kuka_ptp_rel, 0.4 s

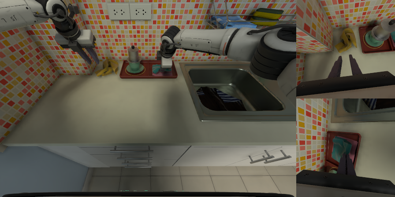R joints 99 9 -112 54 -94 57 -39, 723 -87 57, 52 0 -85, -85 0 -52, 3. L joints 109 40 -105 74 -90 71 38, 663 287 140, 43 2 -90, 5 -100 0, 30. Torso joints 361. Base. Head 0 49. Camera 148 0 427, 66 0 -75, 0 -100 0

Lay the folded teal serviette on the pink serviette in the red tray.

R: PTP_REL {A1 -0.45, A2 0.38, A3 -0.49, A4 1.21, A5 -0.85, A6 -0.70, A7 1.31}
R: GRIP(3.4)
